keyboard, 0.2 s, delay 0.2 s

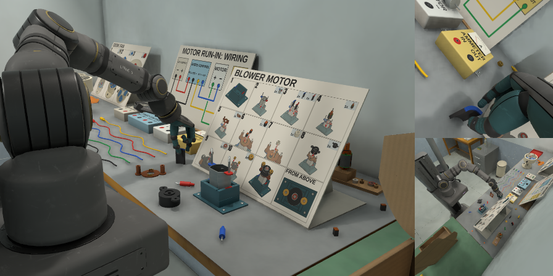R -70 365 1045, 0 100 0, 73 0 68, 9, tips 13 24 104, 13 55 105, 5 37 62. Base. Camera 411, 0 30 95, 100 1 0

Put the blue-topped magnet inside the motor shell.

> x8 thumb 0 1 0 index 0 -1 0
